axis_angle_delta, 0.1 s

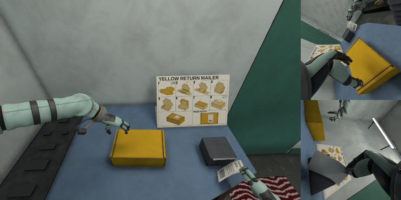R 354 -349 910, 92 0 -39, 32 57 75, 0, tips 14 36 104, 17 43 105, 4 43 104. L 503 144 955, 14 0 -99, -8 100 -1, 59, tips 13 -4 105, 17 -75 105, 3 -76 106. Base. Head 0 35. Camera 113 0 1449, 78 0 -63, 0 -100 0

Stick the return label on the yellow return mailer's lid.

right position: 0.0 0.1 0.3; rotation: 0.06 -0.67 0.74 0.1; thumb: 0.7 2.4 -1.2; index: -0.1 -1.8 -1.0; middle: 0.0 -0.7 -0.4
left position: 0.0 0.0 0.0; gripper: 5.9; thumb: 0.0 0.0 0.0; index: 0.0 0.0 0.0; middle: 0.0 0.0 0.0
base: 0.0 0.0 0.0
